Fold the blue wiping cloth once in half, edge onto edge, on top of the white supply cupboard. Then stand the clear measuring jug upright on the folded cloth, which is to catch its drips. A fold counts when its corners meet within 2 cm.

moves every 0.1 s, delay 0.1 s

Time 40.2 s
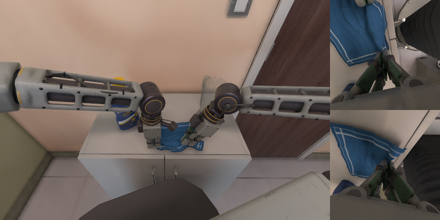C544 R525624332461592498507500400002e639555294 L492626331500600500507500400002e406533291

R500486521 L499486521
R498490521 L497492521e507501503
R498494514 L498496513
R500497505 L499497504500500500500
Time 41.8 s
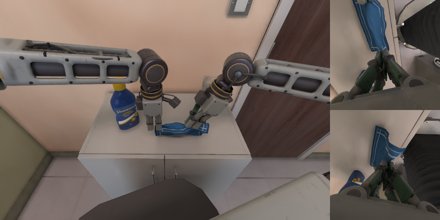C544 R527602338461592498506501400002e639551294 L492604337500600500507500400002e406524288

R498487520 L497487520
R498501527 L497501526
R497510530 L497511529
R497515530e487483516 L497515530
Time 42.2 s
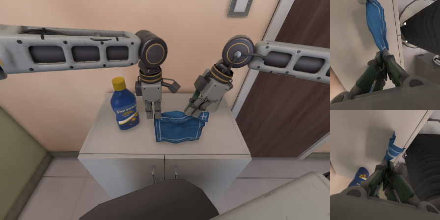C544 R526595345461592497507500400002e636542297 L492597345500600500507500400002e409524289

R498516529e486487517 L497517529
R498519527e487488516 L497519526
R498522523e486490516 L497522522
R499527515e488495514 L498526515
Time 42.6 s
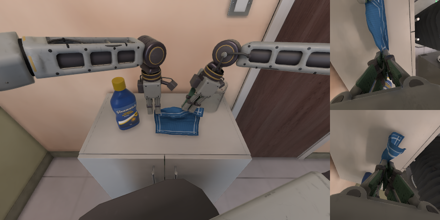C544 R525603358461592497507500400002e630535304 L491605357500600499507499400002e414531293

R500527509 L499527508
R500522503 L499522503
R500515500 L499514500
L499506498
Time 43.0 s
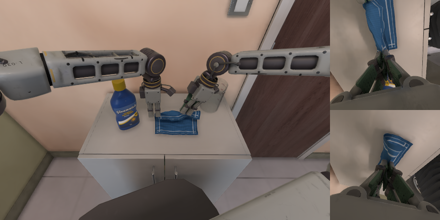C544 R525614363461592497507500400002e626534308 L491616362500600499507499400002e417537296

hold
R500499498
hold
hold
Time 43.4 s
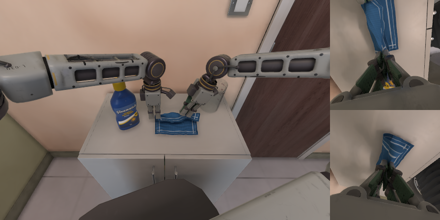C544 R525616363461592497507500400002e626534309 L491618362500600500507500400002e417538296

hold
L498497498
hold
hold
hold
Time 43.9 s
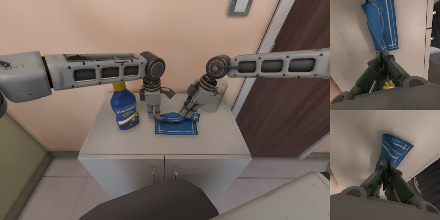C544 R525616363461592497507500400002e626534309 L491617362500600500507500400002e417538296

R500504495500501500500 L499505495500502500500
R500511490500503500500 L498513492500504500500e500504501
R500518487500505500500 L498520491500504500500
R500521487501505500500 L498522492500504500500
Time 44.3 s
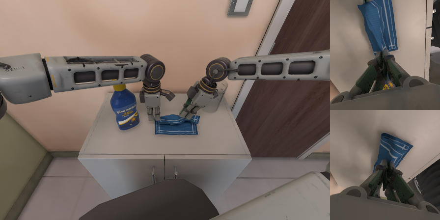C544 R525618361461592498505500400002e627535308 L491620361500600500504500400002e416538296

R501523492 L498523496500503500500
R501521499500501500500 L498521499
R501517502 L498516501
R501512500500500499518 L498511500501500500518
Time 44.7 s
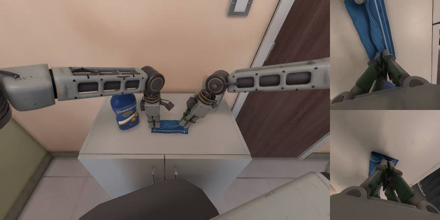C544 R525628359460592500500500400002e626536309 L490630359500600500500500400002e416543297

R501505499 L499504499
hold
hold
R499500499500501500526 L500500499500500500526
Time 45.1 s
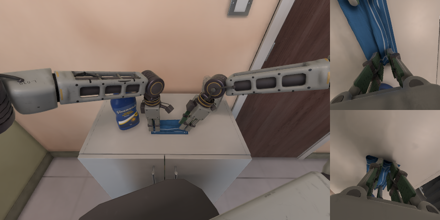C544 R525631359461592500500500400020e625536311 L490633360500600500500500400020e416545297

hold
R500499499500500500500
hold
R500499499
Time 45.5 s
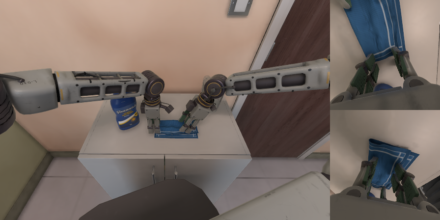C544 R525631359461592500500500400046e625536311 L490633360501600500500500400046e416545297

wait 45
R499498498 L499498498
R499491498 L499492498
R500484497 L500484497e502493500
R500480497 L500479497e503490500
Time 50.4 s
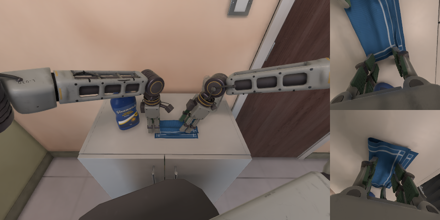C544 R525630359461592500500500400046e626536310 L490631359500600500500500400046e416544297

R499481496 L500480497
R499487497 L499488498
L499495499
hold
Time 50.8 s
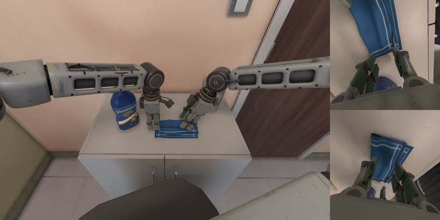C544 R525624358461592500500500400046e628536308 L490625359500600501500501400046e415540296

hold
hold
hold
R505499496500500495480 L499499495500500500480
R511502494500500490500 L499500492
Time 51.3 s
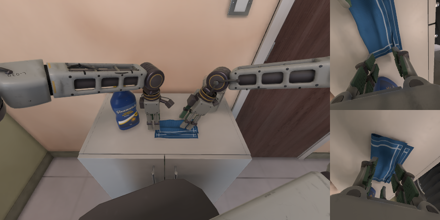C544 R525624358461592500500500400046e628536307 L490625359500600500500500400046e415540296

R516504491500501485500 L500501490500501500500
R519505489500501482500e484482510 L500502488
R520505488500501481500e482480511 L500502488500501500500
R519506489499501481500e479479513 L500503488
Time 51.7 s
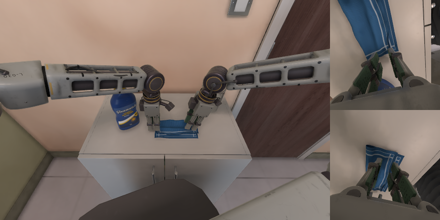C544 R531626355480598501499500400026e624530309 L490626355500600500499500400026e413540295

R513508492500500487500 L500507492
R506511495500500493500 L500510495
R502511497500500497500 L501510497
R499508499 L501508498
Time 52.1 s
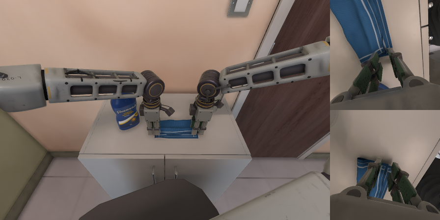C544 R538630352499600500498500400026e618524313 L491630352500600500499500400026e412541295

R499504499 L500504499
hold
L499499499
hold
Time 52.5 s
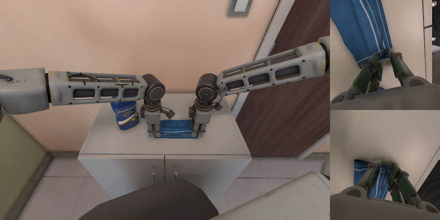C544 R537633352500600500498500400026e616524315 L491632352500600500499500400026e413542296

R499498499500500500487 L499499499500500500487
R499498498
R500499498500500500476 L500498499500500500475
R500499497
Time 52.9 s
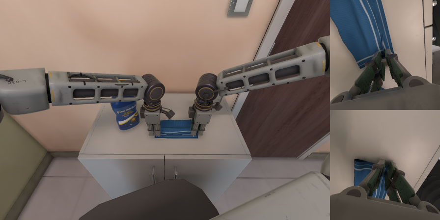C544 R537633352500600500498500400009e616524315 L491633352500600500499500400009e413542296

hold
hold
R500497498 L499498498
R499493497 L499494498
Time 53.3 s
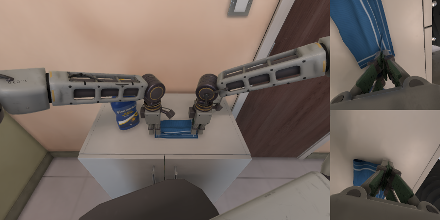C544 R537633352500600500498500400000e616524315 L491632352500600500499500400002e413542296

R499490496 L499490497
R498491494 L498490493
R497494491 L497494490
R498500492 L497500492e499497499
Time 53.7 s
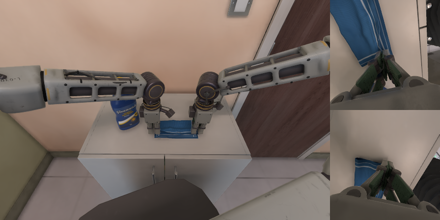C544 R537630350500600500498500400000e617524313 L490630350500600500499500400002e412541295

R498504495 L498504495
R499504497 L499504497
hold
hold
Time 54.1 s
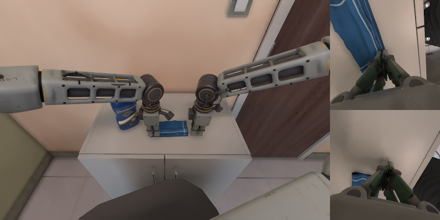C544 R536631348500600500498500400000e617523314 L490631349500600500499500400002e411539294

hold
L499497497
L499497495
L498499495
L498501495500500500522
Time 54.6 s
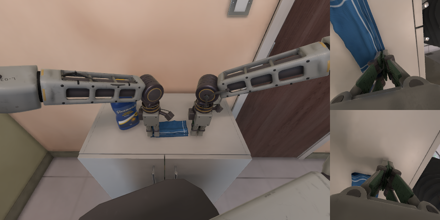C544 R536631348500600500498500400000e617523314 L490631348500600500499500400002e410539294

hold
hold
hold
L499499498
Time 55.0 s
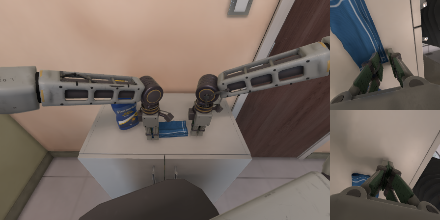C544 R536631348500600500498500400000e617523314 L489631347500600500499500400024e410539294

L498499495
L497500491
L497500488
L497500487
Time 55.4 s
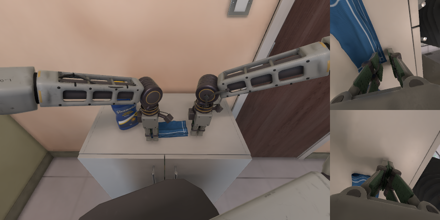C544 R536631348500600500498500400000e617523314 L489632345500600500499500400024e409539294

L498501491
L499503496
L499499498
L499491499
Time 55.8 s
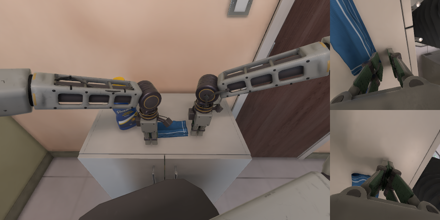C544 R536631348500600500498500400000e617524314 L488633342500600500499500400024e407539293

L500482499
L500475499
L500482498
L499493498
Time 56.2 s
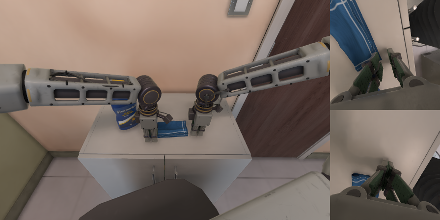C544 R536631348500600500498500400000e617523314 L488627342500600500499500400024e406536292

hold
hold
R504490499500500500540
R510479499
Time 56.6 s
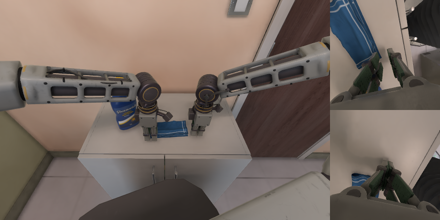C544 R536631348500600500498500400000e617523314 L488625342500600500499500400024e406536292

R516467499501496500500
R520459500501492500500 L500498499501500500506
R520455501500487500500 L501499500e503498501
R519455503500483500500 L502499500
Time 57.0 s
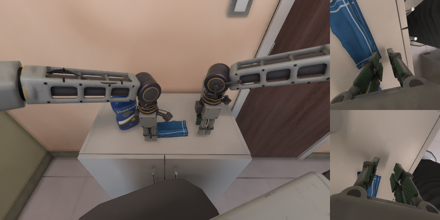C544 R543619349499600501504501400039e627526304 L488625342500600500499500400025e406536292

R518455504501481499500e517519483 L504500502
R518457504501480499500e514520486 L506502503
R519458505500480500500 L508502504
R518462508500480500500 L509501504
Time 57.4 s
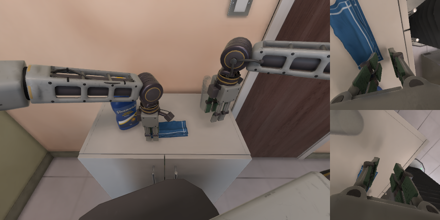C544 R550601351498600502530502405040e636536295 L490626343500600500498500400030e408536293

R518470516501480499500 L509501503
R517478523501480499500 L509501503
R516483528501481500500 L507501503
R516486530501481500500 L504500502
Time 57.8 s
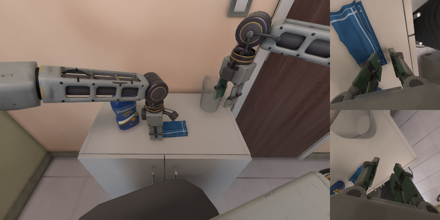C544 R558588358497600502557503418040e637538293 L494627345500600500499500400030e412537295

R516487530501481500500 L502499500
R516488530501480500500
R514492529502480500500
R512495529502480500500
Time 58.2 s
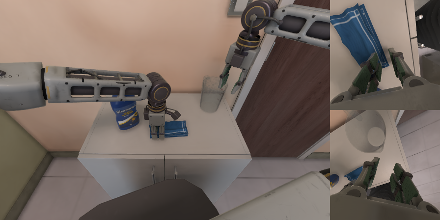C544 R565584371496600501578503437040e634532295 L495628346500600500499500400030e413538295

R510500527501481500500
R508504526502481501500
R508506526502481501500
R507505524502482500500
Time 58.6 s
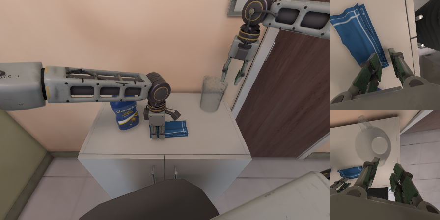C544 R570584384495600501592505462040e630527300 L495628346500600500499500400030e413538295

R505503519501485500500
R503501512501490500500
R502500505501495500500
hold
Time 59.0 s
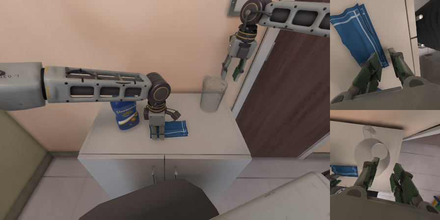C544 R572586392494600500598506483040e626525304 L495628346500600500499500400030e413538295

hold
hold
R501507499 L501505497
R502518500 L502510493
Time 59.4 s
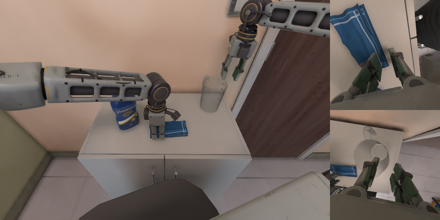C544 R573586393494600501599506485040e626525304 L495628346500600500499500400030e413538295

R502528500 L502510487
R501531499 L500505485e500499500
R500527499 L499504488
R500519499501500500480 L499505493
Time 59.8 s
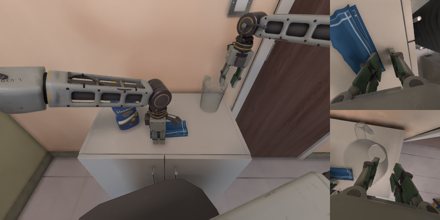C544 R574598393495600501599505485040e626527305 L496632341500600500499500400030e413538295

R499511498 L499506496
R499504498 L499504499
hold
L499504498
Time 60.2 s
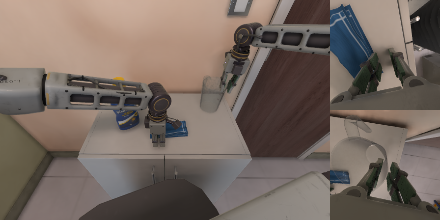C544 R573604394494600501599506485019e626529306 L496633340500600501499501400030e412539295

R500499499500500500480
hold
hold
hold
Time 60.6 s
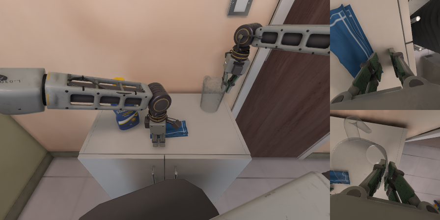C544 R574604394494600501599506485008e626529306 L496633340500600501499501400030e412539295

R500497499
R499494499 L499497498
R499490498e499501502 L499490498
R497482497 L497480498
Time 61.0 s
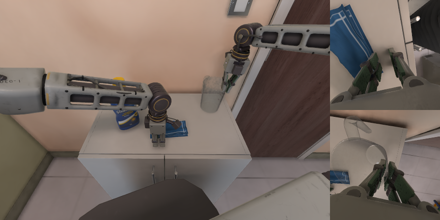C544 R573603394495600501599505485008e626529306 L496632340500600501499501400030e412538295

R496477495 L492473495
R495475495 L479472490e481485489
R496480495 L467476486e472485484
R498488497 L466481486e471489483
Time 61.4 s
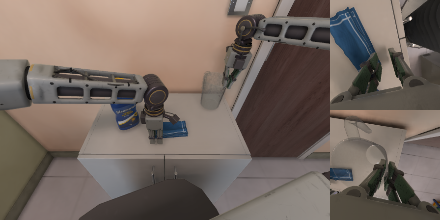C544 R572596392495600501599505485008e626528305 L492624338500600501499501400030e407533291

R499495498 L474486488e478494487
L486492493e490498494
hold
R500498499500500501500
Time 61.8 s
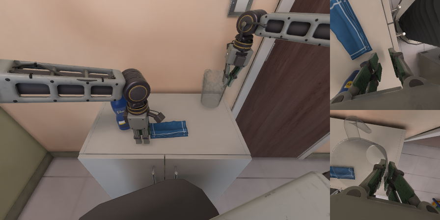C544 R572594392495600501599505485008e627527305 L481618334500600501499501400030e397529285

hold
R499497498 L500499500500500500489
L504502506
L511505515500499500500
